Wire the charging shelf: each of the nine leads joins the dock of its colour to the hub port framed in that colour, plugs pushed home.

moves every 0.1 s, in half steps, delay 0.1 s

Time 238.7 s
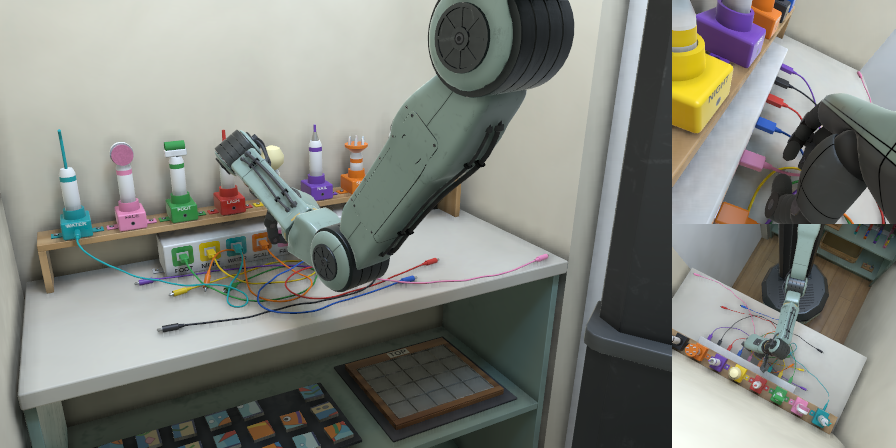C520 R474620547490598518595504530009t522536628i524576630m508552589r487548580e502589459

R487468490502462503500t500504498i500496498m500500498r500500499
R480480490501450502500t499498501i499502501m500500502r500500501
R476488491500444500500i500501501
R473492488497442500500r500500501
R472494484492442499500i500501501
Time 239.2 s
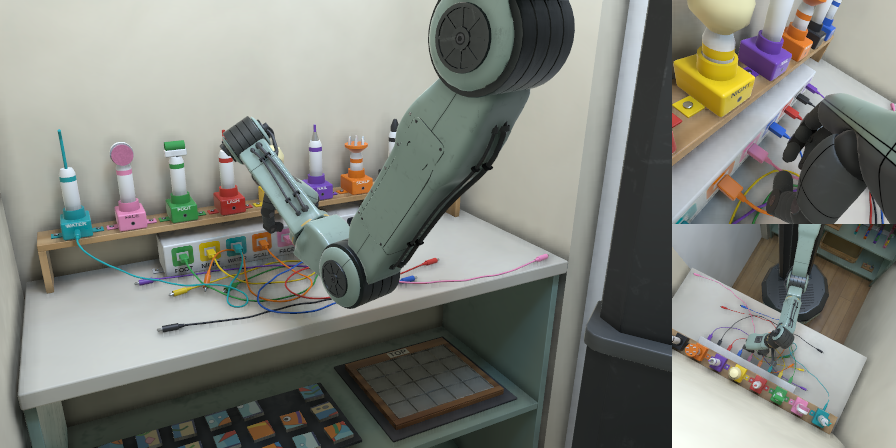C520 R469612544483597515578504563005t522539628i524574630m508552589r487549579e506594453

R474496479489442499500
R475498477489442499500
R475500477488442497500
R476500478488442497500
R476502478492442499500
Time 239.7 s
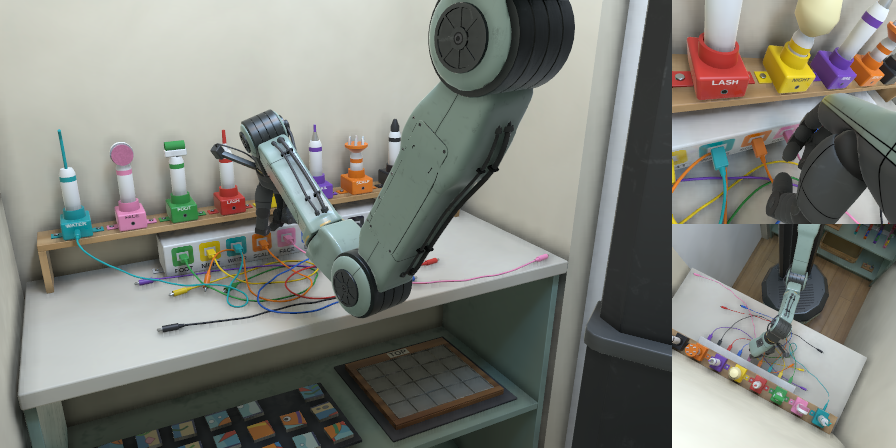C520 R462611537482598494532511594007t522538628i524575631m508552590r487549580e510596452

R476504478493442500500
R477506477493442500500
R479506479497442502500
R479508479498442504500
R480510480499442506500
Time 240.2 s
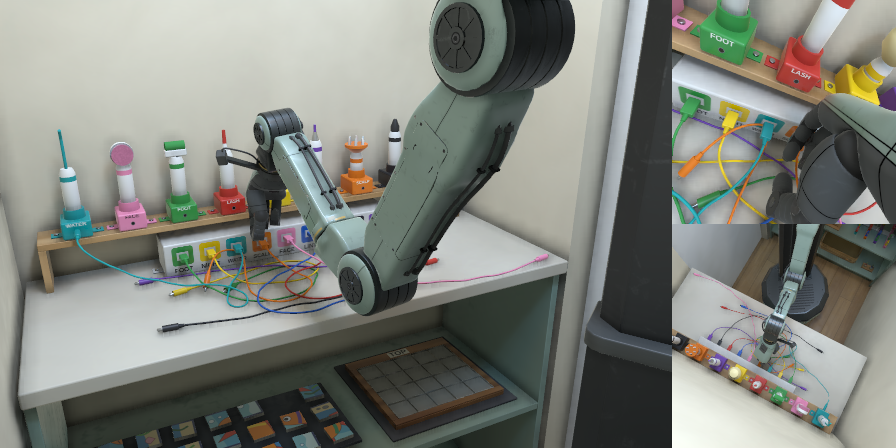C520 R455612531491598481477517596007t522538628i524575631m508552590r487549580e513597453

R481514482500442507500
R481518482500444510500
R484522482501444512500
R486526485501446514500
R490526490502454516500
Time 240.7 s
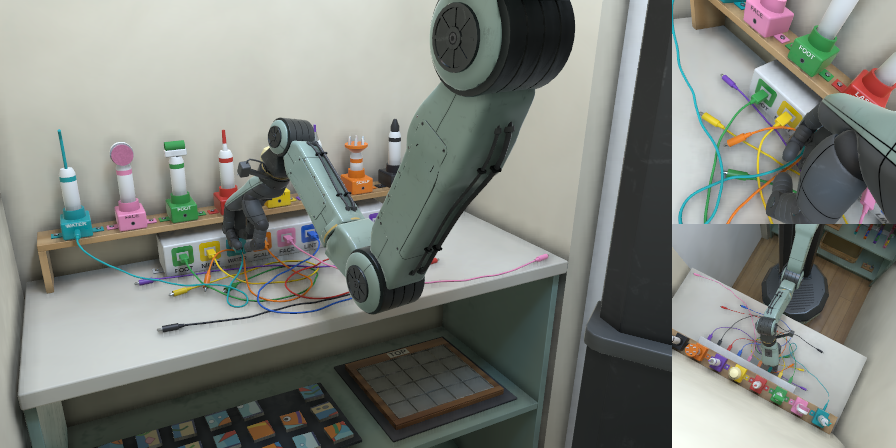C520 R450616526496597478432514572007t522538628i524575631m508552590r487549580e516597454

R491524495502462516500
R495522496501472514500
R497516500501482512500
R500510500499490506500
hold
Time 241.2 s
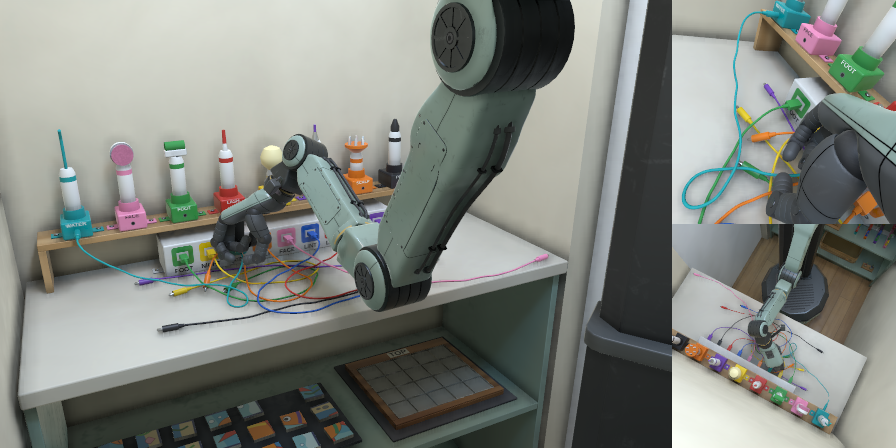C520 R448622524491597478409501542007t522538628i524575631m508552590r487549580e519597456

hold
R489512479506512498500
R480526460512522496500
R484530462511520494500
R493524480508512497500
